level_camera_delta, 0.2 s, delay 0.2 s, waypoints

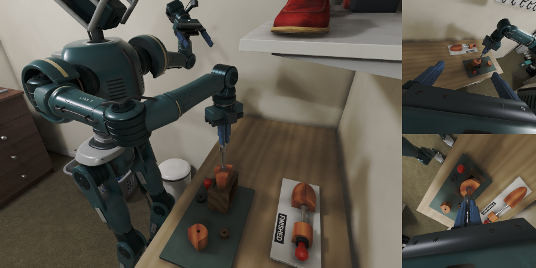R 64 411 650, 2 100 -1, 87 -1 50, 7. L -13 177 994, 47 56 -68, -78 -10 -62, 110. Base. Camera 686, -1 51 86, 100 3 0

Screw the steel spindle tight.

R501500501503602498493 L500500500 B500500500
